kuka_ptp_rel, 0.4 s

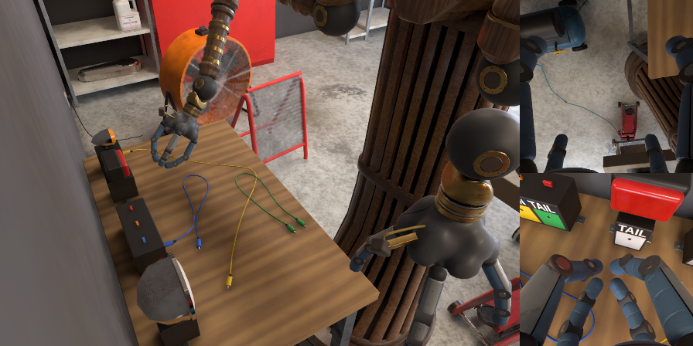R joints 92 97 -138 122 -16 -19 -124, 555 -514 101, 72 12 -68, -35 -78 -52, 22, tips 0 -20 179, 20 0 179, 0 21 179, -20 0 179. L joints 83 97 -82 133 -79 91 -12, 467 384 356, -1 0 -100, 46 -89 -1, 195, tips 0 110 179, 110 0 179, 0 -110 179, -110 0 179. Torso joints 407. Camera 890 531 898, -44 -63 -63, -81 58 -1

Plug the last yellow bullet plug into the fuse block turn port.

R: PTP_REL {A1 -5.65, A2 -0.07, A3 -1.11, A4 6.50, A5 2.26, A6 -4.60, A7 -5.12}
L: PTP_REL {A1 0.02, A2 0.35, A3 0.65, A4 -0.15, A5 0.69, A6 0.25, A7 -0.07}
SET_torso({t1 -5.5})
